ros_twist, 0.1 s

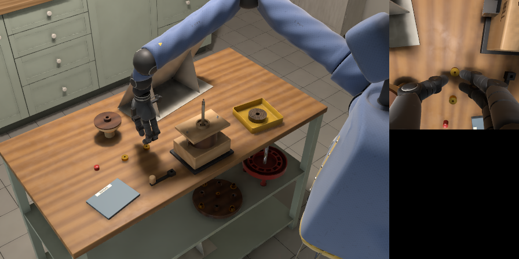R 849 -30 923, 0 0 -100, -92 39 0, 23, tips 0 -24 175, 15 21 177, -15 21 177. Camera 24 1093 2122, 36 -67 -64, -87 -49 1

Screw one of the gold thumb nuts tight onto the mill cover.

twist: {linear: {x: 0.000, y: 0.000, z: 0.000}, angular: {x: 0.00, y: 0.00, z: 0.00}}
gripper: {position: 0.030}
thumb: {thumb_x: 0.000, thumb_y: 0.000, thumb_z: 0.000}
index: {index_x: 0.000, index_y: 0.000, index_z: 0.000}
middle: {middle_x: 0.000, middle_y: 0.000, middle_z: 0.000}
